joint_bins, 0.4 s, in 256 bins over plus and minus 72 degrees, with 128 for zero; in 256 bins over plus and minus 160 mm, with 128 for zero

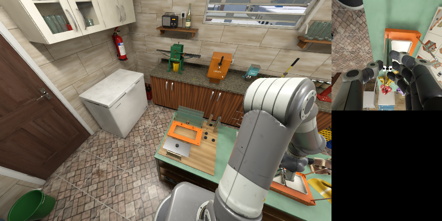R joints -12 32 -58 120 13 36 -62, 416 -362 263, -2 -33 -94, 100 -6 0, 17, tips 0 -20 176, 30 14 176, 0 21 179, -30 12 177. Torso joints 923. Base. Camera 16 184 934, 66 24 -72, 34 -94 0

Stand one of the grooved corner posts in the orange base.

139 135 142 130 139 115 127 4 128 128 128 128 128 128 128 128 128 128 128 128 128 128 128 128
